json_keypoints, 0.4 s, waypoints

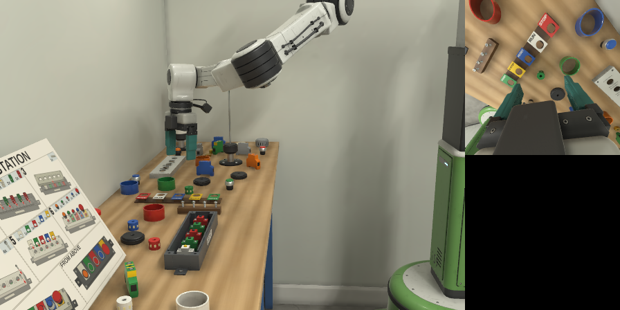R 761 56 127, 4 5 -100, 77 -64 0, 86. Base. Camera 435 1451 459, 12 -97 -23, -99 -12 -3
{"arm": {"points": [756.6, 50.1, 246.7, 720.7, 90.3, 127.1, 802.0, 22.2, 126.8]}, "base": [0.0, 0.0, 0.000]}

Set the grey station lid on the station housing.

{"arm": {"points": [817.1, -90.2, 246.4, 766.2, -75.0, 126.4, 869.4, -99.6, 126.4]}}
